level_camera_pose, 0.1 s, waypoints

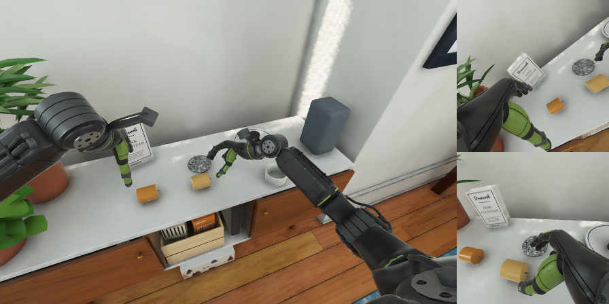R -44 510 489, -67 70 -25, -35 1 94, 74, tips 15 2 124, 23 92 126, 6 92 125, -10 41 66, -22 39 59. L -246 363 350, 0 100 0, 35 0 -94, 96, tips 15 12 123, 21 -106 124, 4 -106 125, -13 -107 122, -28 -104 102. Camera 593, 0 68 74, 100 0 0
R489627372433570475465501594074t500500500i500500500m500500500r500500500l500500500 L438591337500600500535500406096t500500500i500500500m500500500r500500500l500500500

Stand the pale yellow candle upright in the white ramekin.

R489628372434571475465500594075l500500499
